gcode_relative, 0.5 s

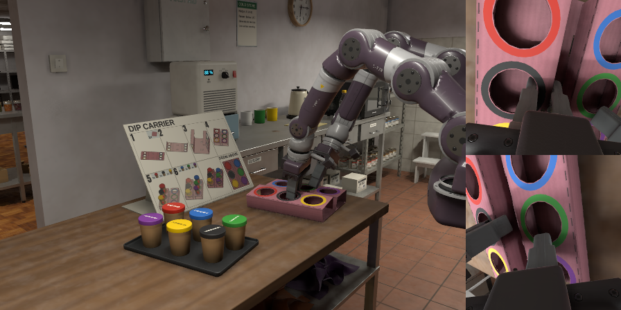R 502 -86 57, 21 51 -84, 0 -86 -52, 0. L 530 7 47, 20 -17 -97, 0 -98 17, 19. Base. Camera 19 1100 447, 54 -81 -23, -83 -55 -1

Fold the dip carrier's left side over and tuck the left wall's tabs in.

T1 G91 G1 X0.0 Y-0.4 Z0.0 A0.0 B0.0 C0.0 S0.2
T2 G91 G1 X2.0 Y-4.3 Z-11.7 A8.6 B-0.1 C0.0 S15.9
